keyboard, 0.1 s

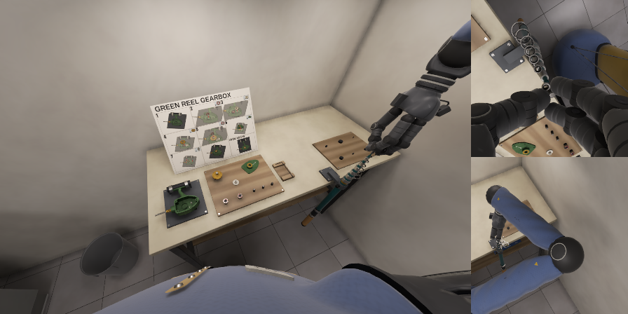R 441 356 351, -23 95 -19, -20 -24 -95, 0, tips 0 -11 176, 15 10 178, -15 5 176. Base. Camera 591, 0 75 66, 100 1 0

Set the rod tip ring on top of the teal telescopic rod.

> thumb 0 -2 0 index 0 2 1 middle 0 3 0
